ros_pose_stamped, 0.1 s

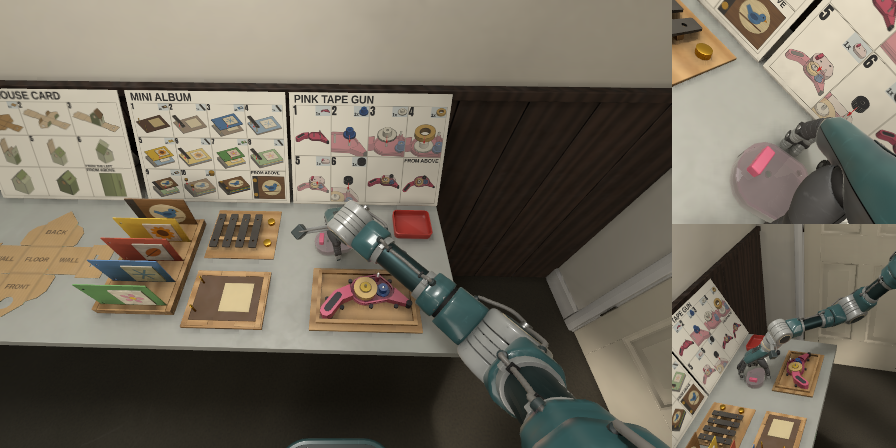R 596 3 17, 0 0 -100, 98 17 0, 84, tips 15 -3 124, 24 96 125, 7 96 125, -10 41 63, -22 40 56. Base. Head 0 52. Camera 129 -2 685, 61 0 -79, 0 -100 0
pose: {position: {x: 0.5963, y: 0.0028, z: 0.0171}, orientation: {x: -0.642, y: -0.766, z: 0.001, w: 0.001}}
gripper: {position: 0.0845}
thumb: {thumb_x: 0.0151, thumb_y: -0.0032, thumb_z: 0.1245}
index: {index_x: 0.0238, index_y: 0.0964, index_z: 0.1253}
middle: {middle_x: 0.0066, middle_y: 0.0961, middle_z: 0.1252}
ring: {ring_x: -0.0100, ring_y: 0.0405, ring_z: 0.0630}
little: {little_x: -0.0219, little_y: 0.0401, little_z: 0.0561}
base: {forward: 0.0000, left: 0.0000, turn_left: 0.000}
head: {pan: 0.000, tilt: 0.906}

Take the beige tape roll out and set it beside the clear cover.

pose: {position: {x: 0.5962, y: 0.0030, z: 0.0195}, orientation: {x: -0.642, y: -0.766, z: 0.001, w: 0.001}}
gripper: {position: 0.0849}
thumb: {thumb_x: 0.0151, thumb_y: -0.0031, thumb_z: 0.1245}
index: {index_x: 0.0238, index_y: 0.0966, index_z: 0.1253}
middle: {middle_x: 0.0065, middle_y: 0.0964, middle_z: 0.1252}
ring: {ring_x: -0.0101, ring_y: 0.0407, ring_z: 0.0643}
little: {little_x: -0.0215, little_y: 0.0396, little_z: 0.0582}
base: {forward: 0.0001, left: 0.0001, turn_left: 0.000}
